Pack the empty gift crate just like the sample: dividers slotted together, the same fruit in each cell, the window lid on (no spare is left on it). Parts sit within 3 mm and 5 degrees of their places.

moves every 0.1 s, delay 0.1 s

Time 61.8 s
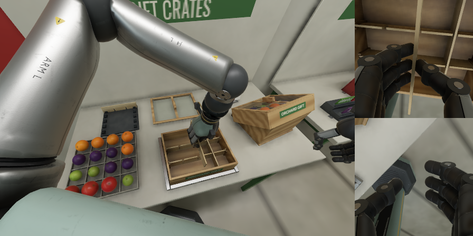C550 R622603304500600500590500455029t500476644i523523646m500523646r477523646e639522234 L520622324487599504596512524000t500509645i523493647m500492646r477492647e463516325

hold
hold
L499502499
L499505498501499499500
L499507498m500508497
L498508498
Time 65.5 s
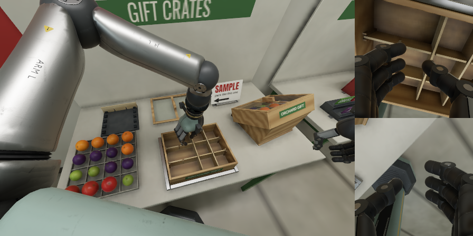C550 R622603304499600500590500455029t500476644i523523646m500523646r477523646e639522234 L507627332490599496591510540022t500520645i523481646m500481646r477481647e451521329

L459500525500483500500
L459499525500483500500e466501498
L459499526501483500500
L459499527501483500500
L458500527500483500500
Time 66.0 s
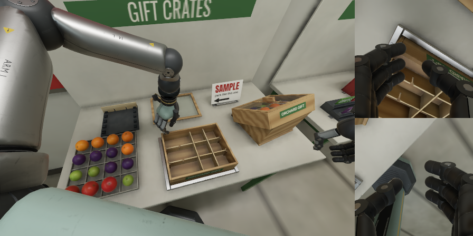C550 R623603304499600500590500455029t500476644i523523646m500523646r477523646e639522233 L486627346492600494573510567022t500520645i523481646m500481646r477481647e430522329

L458500526500483500500
L459499525500484500500
L458499526500484500500e479503494
L459499525500483500500
L459499526501483501500
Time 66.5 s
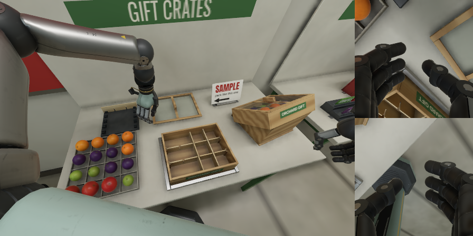C550 R623603304500600500590500455029t500476644i523523646m500523646r477523646e639522233 L463627360495599491549510587022t500520645i523481646m500481646r477481647e414525326

L459500526501483501500
L459500526500483500500
L459500525500483500500
L459499525501483500500
L459499525501484500500e498505501
